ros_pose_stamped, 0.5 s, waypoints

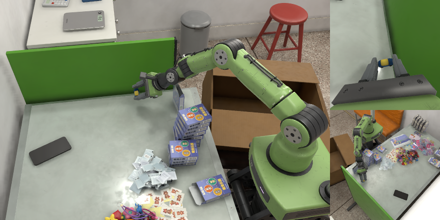R 485 -465 836, 66 -37 -65, 1 -87 50, 42. Camera 545 588 1836, -12 -68 -73, -99 16 1
pose: {position: {x: 0.4851, y: -0.4650, z: 0.8360}, orientation: {x: 0.904, y: 0.097, z: 0.341, w: 0.239}}
gripper: {position: 0.0420}

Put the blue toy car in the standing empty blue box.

pose: {position: {x: 0.4603, y: -0.4620, z: 0.8684}, orientation: {x: 0.801, y: 0.444, z: 0.273, w: 0.295}}
gripper: {position: 0.0342}
